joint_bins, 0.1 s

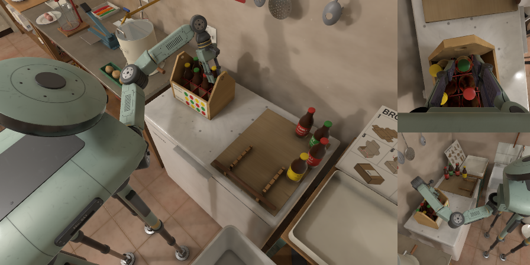R joints -45 102 69 75 58 104 65, 757 -30 197, -13 -41 -90, -96 29 0, 38. Torso joints 618. Base. Camera 42 -525 945, 44 40 -81, 58 -81 -8

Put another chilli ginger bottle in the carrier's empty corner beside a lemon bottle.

132 134 126 120 125 131 123 80 128 128 128 128
